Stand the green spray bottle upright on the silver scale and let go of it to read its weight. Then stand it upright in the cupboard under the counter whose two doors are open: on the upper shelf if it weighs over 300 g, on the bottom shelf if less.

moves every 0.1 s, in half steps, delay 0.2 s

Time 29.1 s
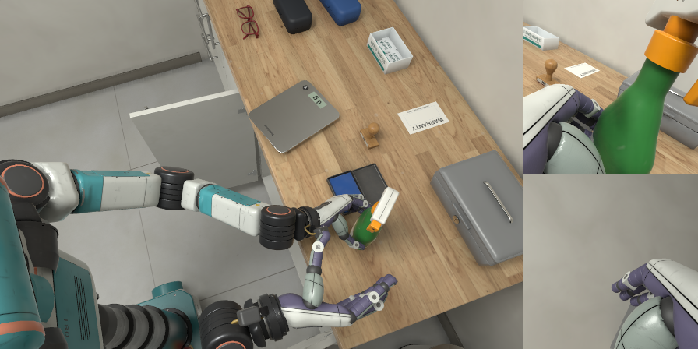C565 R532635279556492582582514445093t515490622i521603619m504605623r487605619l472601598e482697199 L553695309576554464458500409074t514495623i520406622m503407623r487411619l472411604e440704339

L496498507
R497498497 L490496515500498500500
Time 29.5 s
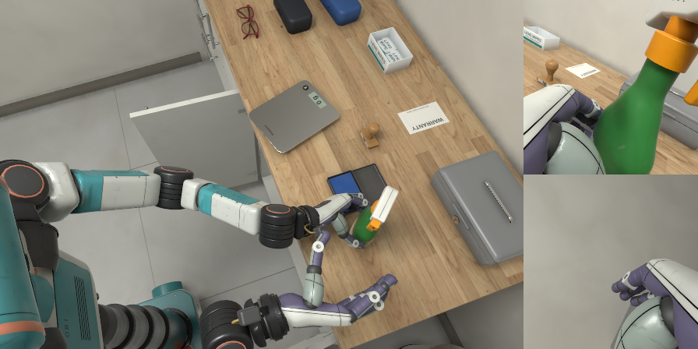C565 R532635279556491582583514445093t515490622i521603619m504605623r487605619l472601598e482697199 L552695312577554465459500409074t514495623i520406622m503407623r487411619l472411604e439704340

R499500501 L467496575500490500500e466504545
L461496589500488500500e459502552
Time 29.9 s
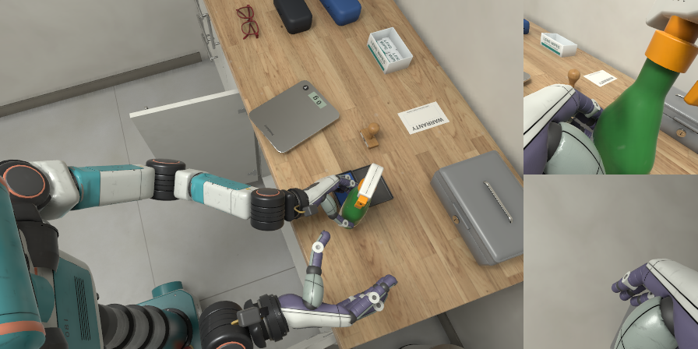C565 R532635279556492582583514445093t515490622i521603619m504605623r487605619l472601598e482697199 L546695327579554471466500406074t514495623i520406622m503407623r487411619l472411604e431705349

L458498594501488499500e451496548
L458498594501488499500e452494545
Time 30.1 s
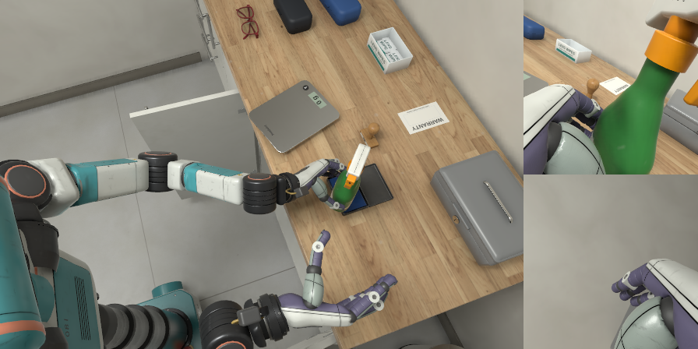C565 R532635279556491582583514445093t515490622i521603619m504605623r487605619l472601598e482697199 L541695338580554475470500405074t514495623i520406622m503407623r487411619l472411604e426705354

L458498594500486500500e452492542
L458496594500486500500e453490541
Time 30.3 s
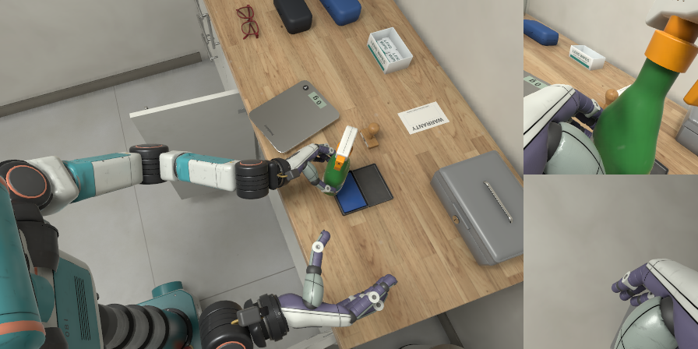C565 R532635279556492582583514445093t515490622i521603619m504605623r487605619l472601598e482697199 L537695349582554479474500403074t514495623i520406622m503407623r487411619l472411604e420704360

L458498594500488500500e453488538
L457498593500488500500e452486536
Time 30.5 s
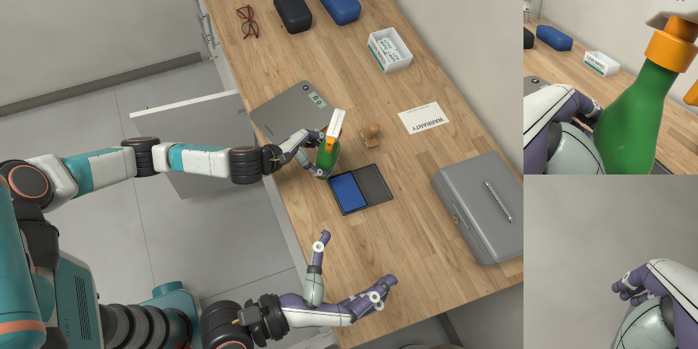C565 R532635279556492582583514445093t515490622i521603619m504605623r487605619l472601598e482697199 L532695360583554483480500402074t514495623i520406622m503407623r487411619l472411604e415703364

R499498499 L458498594500486500500e453482535
L461500594500486500500e454482531
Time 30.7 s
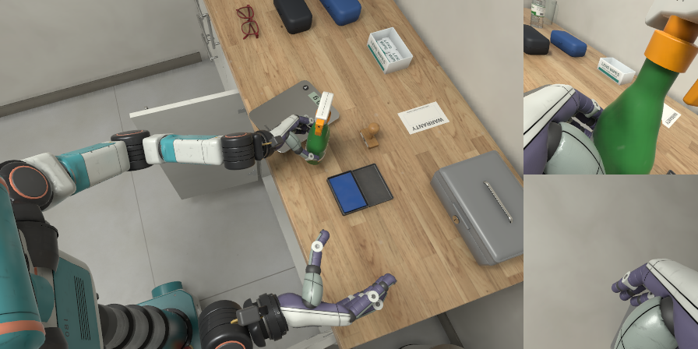C565 R531635279556491583583514446093t515490622i521603619m504605623r487605619l472601598e482697199 L527695371583554487484500401074t514495623i520406622m503407623r487411619l472411604e409702368

L461500592501486501500e457482528
L461504586501488501500e460484525
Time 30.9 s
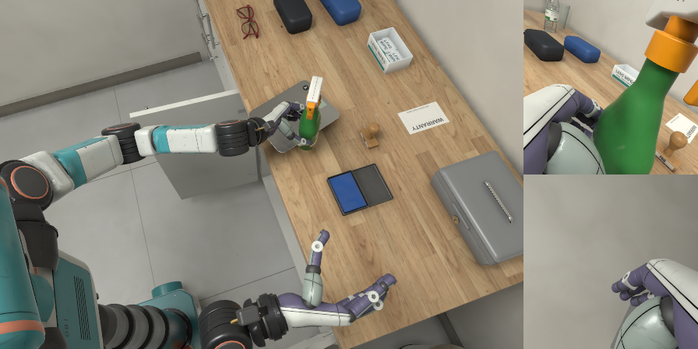C565 R532635279556492582583514445093t515490622i521603619m504605623r487605619l472601598e482697199 L522696384584554492491500400074t514495623i520406622m503407623r487411619l472411604e404700372

L465512573500490500500e463488517
R499498499 L475520552501492499500e472496508
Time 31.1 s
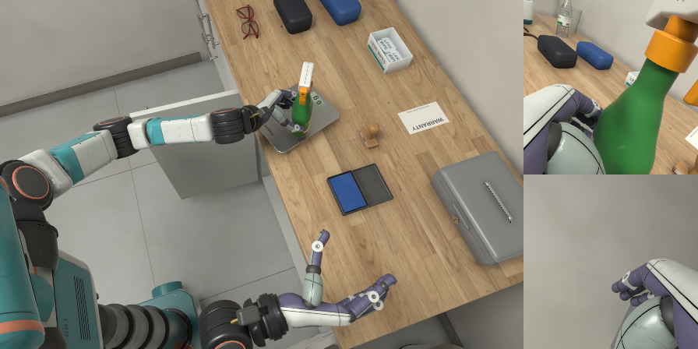C565 R532635279556492582582514445093t515490622i521603619m504605623r487605619l472601598e482697199 L519697392584554495494500400074t514495623i520406622m503407623r487411619l472411604e400698375

L483524531501494499500
L491526511
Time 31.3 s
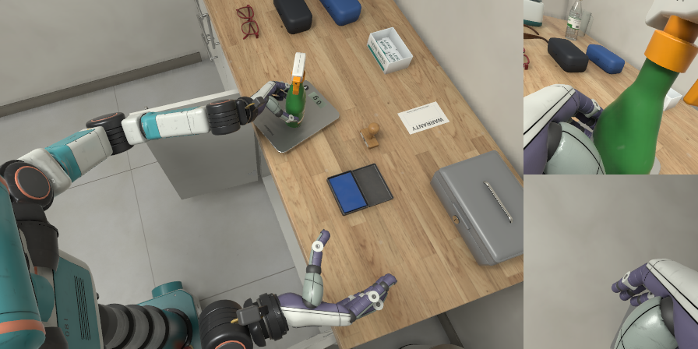C565 R531635279556492582583514445093t515490622i521603619m504605623r487605619l472601598e482697199 L516699398584554497497500400074t515495623i520406622m503407623r487411619l472411604e396697376

L497518503
L499512499
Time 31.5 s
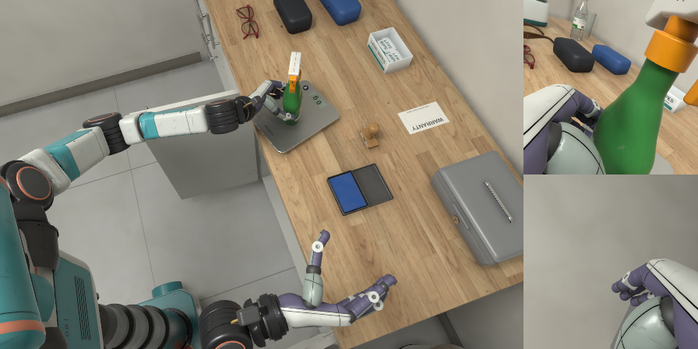C565 R532635279556492582582514445093t515490622i521603619m504605623r487605619l472601598e482697199 L515702400584554498498500400074t514495623i520406622m503407623r487411619l472411604e395698375

L499504499t502474497i500513502m501509500r500502500
Lt499500500i500501500m500499500r500499500
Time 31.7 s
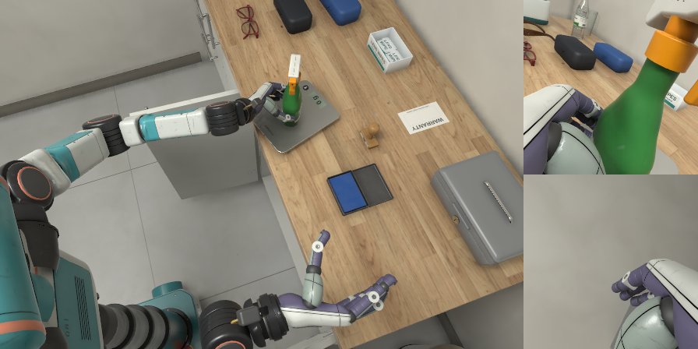C565 R532635279556492582583514445093t515490622i521603619m504605623r487605619l472601598e482697199 L516704400584554498498500400074t515495623i520406621m503407623r487411619l472411604e395699375

Lt499501500i500501500l500499500
Li500501500r500499500
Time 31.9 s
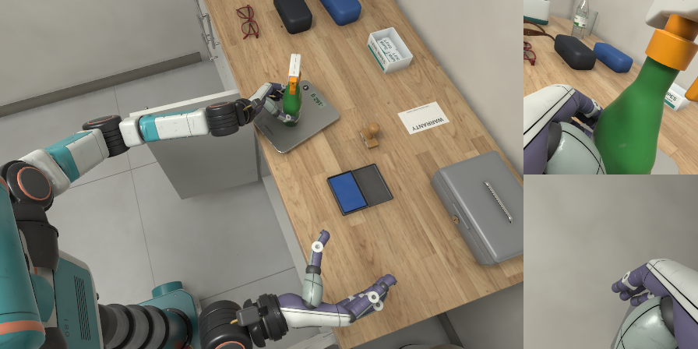C565 R531635279556492582583514445093t515490622i521603619m504605623r487605619l472601598e482697199 L515704400584554499498500400077t516497623i520404621m503405623r487411619l472411604e395699375

Lt499499500i500499500m500499500r500498500l500499499
Lt499500500l500498499
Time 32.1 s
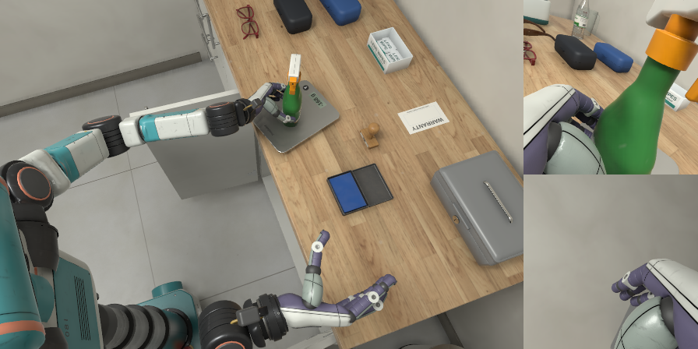C565 R531635279556492582583514445093t515490622i521603619m504605623r487605619l472601598e482697199 L515704400584554498498500400079t515498623i520404621m503405623r487410619l472410604e395699375

Lt499504499i500496499m500495500r500495500l500496498
Lt499508499i500496499m500492500r500493500l500493497
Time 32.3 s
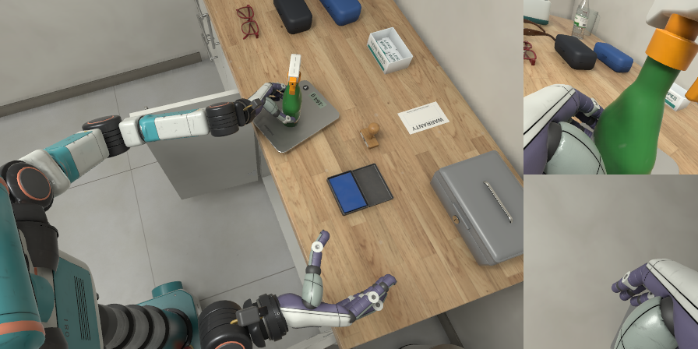C565 R531635279556492582583514445093t515490622i521603619m504605623r487605619l472601598e482697199 L515704400584554498498500400080t515498623i520402621m503404623r487409619l472409604e395699375

Lt500509499i501496499m501491500r501490500l500492496
L499498499t500508500i501496499r501490500l500493496
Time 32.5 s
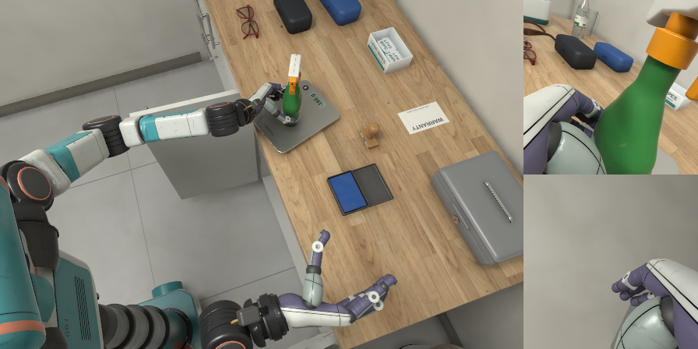C565 R532635279556492582582514445093t515490622i521603619m504605623r487605619l472601598e482697199 L516704400584554498498500400087t515502622i520400620m503400623r487405619l472406602e395699375

Lt500505500m501498500r501495501
hold
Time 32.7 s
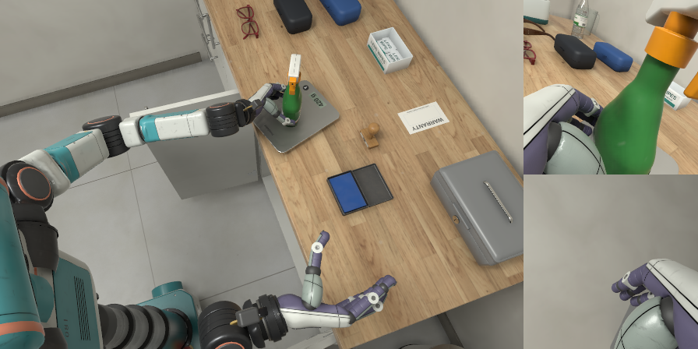C565 R531635278556491582582514445093t515490622i521603619m504605623r487605619l472601598e482697199 L515704399584554498498500400093t515508622i521398619m504395623r487398619l472401600e395699374

Lr500498500
hold
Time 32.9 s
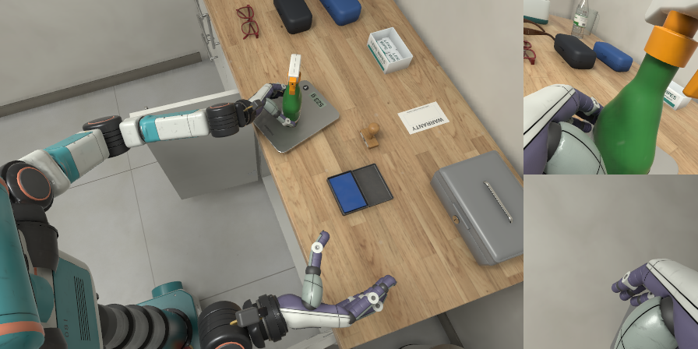C565 R531635279556492582582514445093t515490622i521603619m504605623r487605619l472601598e482697199 L516704399584554498498500400093t514510622i521397619m504395623r488396620l471399598e395699374

hold
Lt501498500i500501500m500502500r500502500l500501501
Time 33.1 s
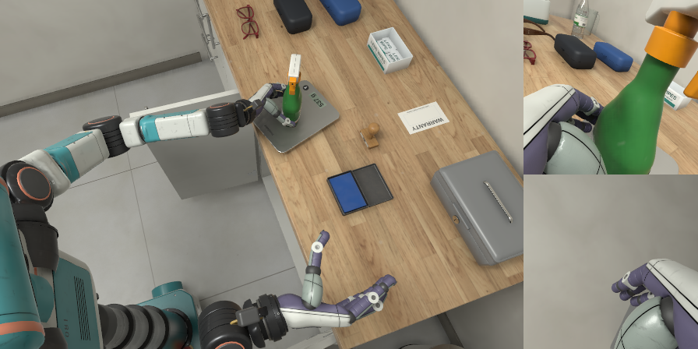C565 R531635279556491582582514445093t515490622i521603619m504605623r487605619l472601598e482697199 L516704399584554498498500400093t514510622i521396619m504395623r488395620l471399598e395699374

Lt501495500i500504501m500505500r500505500l500503502
Lm500505500
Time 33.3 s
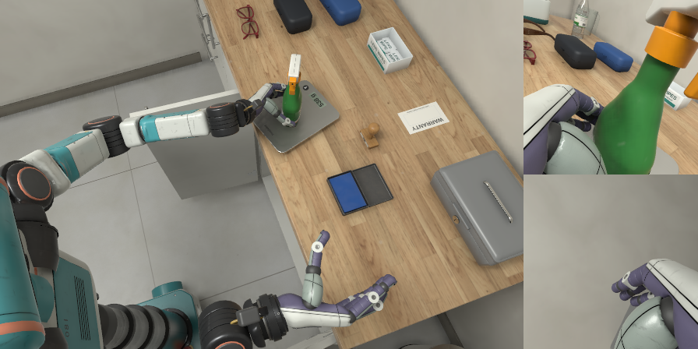C565 R531635279556492582583514445093t515490622i521603619m504605623r487605619l472601598e482697199 L516704400584554498498500400093t515510622i521397619m504395623r488395620l471399598e395699374

Lt500495500i500503501m500505500r500504499
Lt500495500m500505500r500504500l501502501
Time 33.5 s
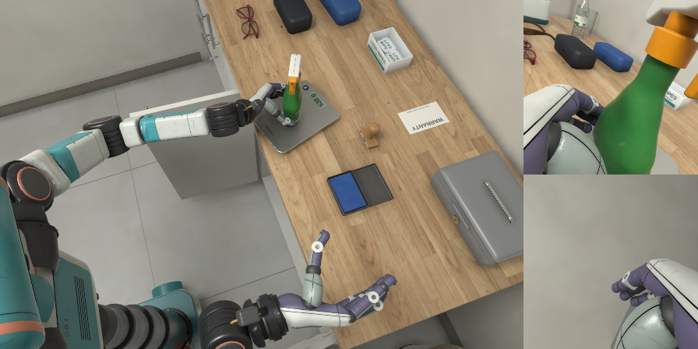C565 R531635279556492582583514445093t515490622i521603619m504605623r487605619l472601598e482697200 L516704400584554498498500400091t515506622i521400620m504399623r488399620l471401600e395699374

Lt500495500m500505500r500505500l501502501
Lt500495500i500496499m500505500r500505500l500503501
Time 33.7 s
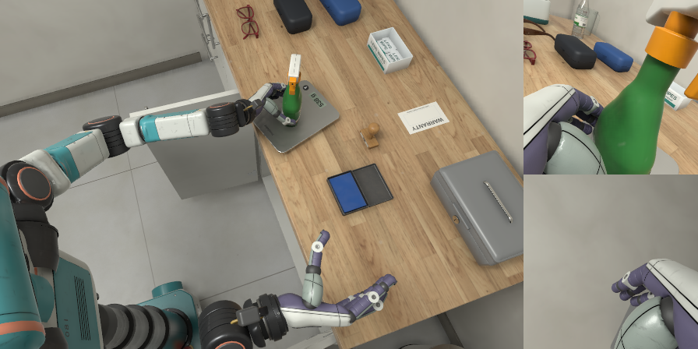C565 R531635279556492582583514445093t515490622i521603619m504605623r487605619l472601598e482697200 L516704400584554498498500400087t515503622i521401620m504402623r488401619l472402600e395699374

Lt500495500m500505500r500505500l500503502
Lt500496500m500501500r500505500l500502501
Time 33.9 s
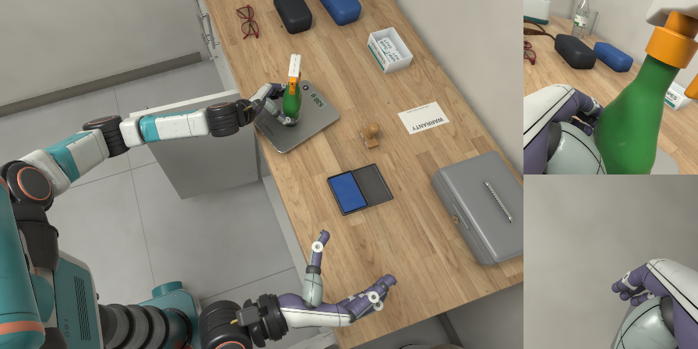C565 R531635279556492582583514445093t515490622i521603619m504605623r487605619l472601598e482697200 L516704400584554499498500400083t515499622i521399620m504405623r488405619l472404601e395699374

Lt500496500r500505500l500500501
Lt500492500i500504501m500504500r500499500l500501500
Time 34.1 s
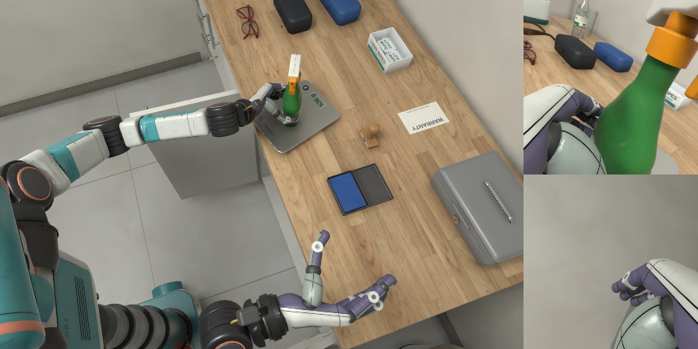C565 R531635279556492582583514445093t515490622i521603619m504605623r487605619l472601598e482697200 L516704400584554499498500400082t516498622i521397619m504405623r488407619l472406602e395699374

Lt501473498i500514503m500510500
Lt502457492i499523504m500516500
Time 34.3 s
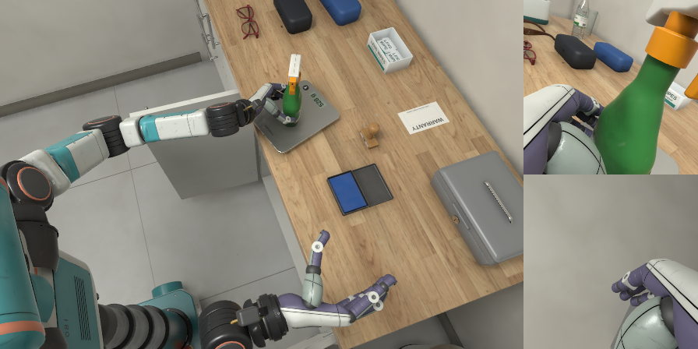C565 R531635279556492582583514445093t515490622i521603619m504605623r487605619l472601598e482697199 L516704400584554498498500400081t515497622i521398619m504405623r488409619l472406602e395699374

Lt503454489i499522503m500518499
L499498501t503452486i499526502m500525497
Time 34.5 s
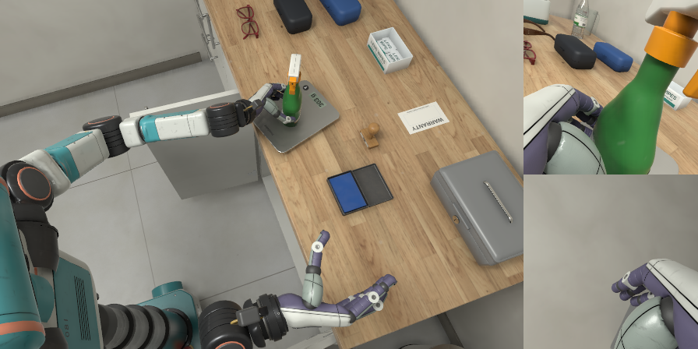C565 R532635279556492582583514445093t515490622i521603619m504605623r487605619l472601598e482697199 L516704400584554498498500400075t516494622i521403621m504404623r488407620l472407602e395699374

L497490500t503452485r500504500l500503502
L500478500r500505500l500505502
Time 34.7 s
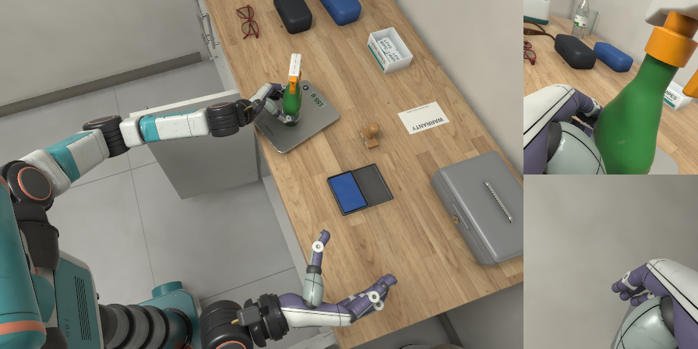C565 R531635279556491583583514446093t515490622i521603619m504605623r487605619l472601598e482697200 L515704400584554499498500400074t516493623i521403621m504405623r488406620l472407602e395699374

L501458499
L500444497t506451484r500507500e510478516
